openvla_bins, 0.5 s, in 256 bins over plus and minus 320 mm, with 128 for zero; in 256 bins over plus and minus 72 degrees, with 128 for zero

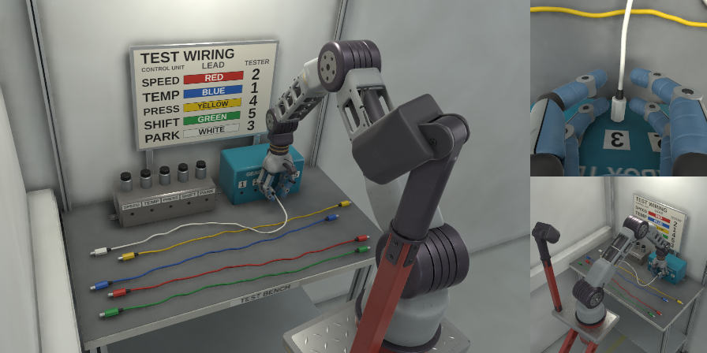R 31 51 1450, -7 86 51, -84 22 -49, 24, tips 18 -20 147, 18 20 147, -18 20 147, -18 -20 147. Base. Camera 905, 10 -82 -56

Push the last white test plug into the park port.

113 131 96 130 116 119 53 128 127 128 128 129 128 128 128 128 128 127 128 128 128 128
